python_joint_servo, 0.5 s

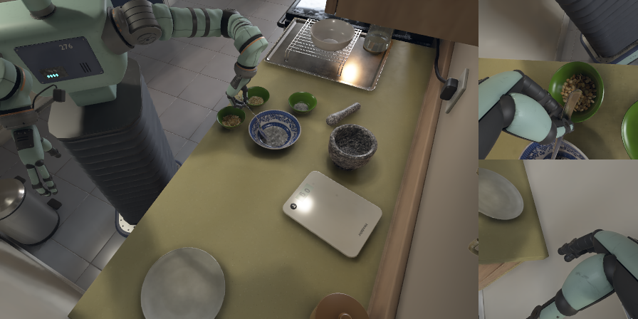R joints 122 39 -93 105 -125 87 -111, 467 20 235, 0 0 -100, 100 0 0, 81, tips 13 -10 103, 18 89 104, 3 90 105. L joints -29 63 46 121 138 -126 -24, 219 497 93, -3 35 -94, -25 91 34, 0, tips 13 -33 104, 15 -43 104, 4 -43 104. Torso joints 290. Camera 919 364 771, -58 9 -81, 21 98 -5
right.servo_j([2.138, 0.689, -1.618, 1.827, -2.176, 1.522, -1.942])
right.gripper.move(0.081)
right.move_thumb(0.013, -0.010, 0.103)
right.move_index(0.018, 0.089, 0.104)
right.move_middle(0.003, 0.090, 0.105)
left.servo_j([-0.508, 1.108, 0.808, 2.104, 2.413, -2.203, -0.419])
left.gripper.move(0.000)
left.move_thumb(0.013, -0.033, 0.104)
left.move_index(0.015, -0.043, 0.104)
left.move_middle(0.004, -0.043, 0.104)
torso.move(0.290)

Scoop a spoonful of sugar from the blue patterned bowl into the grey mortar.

left.servo_j([-0.504, 1.064, 0.807, 2.078, 2.447, -2.139, -0.395])
left.move_thumb(0.016, -0.054, 0.094)
left.move_index(0.017, -0.030, 0.097)
left.move_middle(0.004, -0.037, 0.102)
